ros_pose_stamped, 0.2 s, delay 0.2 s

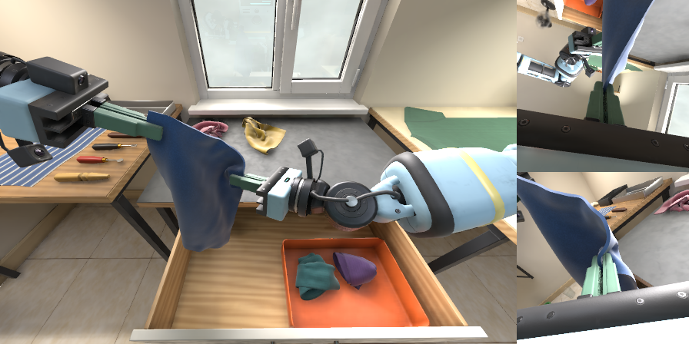R 494 43 355, 44 89 -13, 85 -46 -27, 3. L 467 152 486, 15 -88 -44, 99 17 0, 3. Base. Head 0 43. Camera 241 0 611, 73 0 -68, 0 -100 0
right_pose: {position: {x: 0.4941, y: 0.0433, z: 0.3555}, orientation: {x: -0.689, y: -0.305, z: -0.506, w: 0.420}}
right_gripper: {position: 0.0029}
left_pose: {position: {x: 0.4670, y: 0.1517, z: 0.4860}, orientation: {x: 0.547, y: 0.649, z: -0.342, w: 0.402}}
left_gripper: {position: 0.0026}
base: {forward: 0.0000, left: 0.0000, turn_left: 0.000}
head: {pan: -0.001, tilt: 0.750}

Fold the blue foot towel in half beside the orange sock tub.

right_pose: {position: {x: 0.4767, y: 0.0306, z: 0.3556}, orientation: {x: -0.686, y: -0.352, z: -0.445, w: 0.455}}
right_gripper: {position: 0.0011}
left_pose: {position: {x: 0.4535, y: 0.1576, z: 0.4653}, orientation: {x: 0.555, y: 0.646, z: -0.343, w: 0.396}}
left_gripper: {position: 0.0004}
base: {forward: 0.0000, left: 0.0001, turn_left: 0.000}
